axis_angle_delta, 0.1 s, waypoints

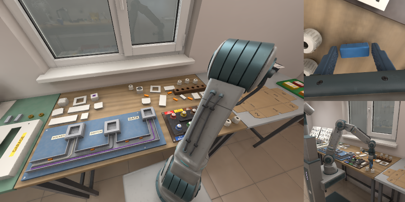R 292 -387 30, 0 1 -100, 93 36 0, 60. Base. Camera 1 124 550, 68 -22 -70, -31 -95 0

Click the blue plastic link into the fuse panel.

position: 0.1 0.0 -0.3; rotation: -0.80 -0.53 0.28 0.3
base: 0.0 0.0 0.0
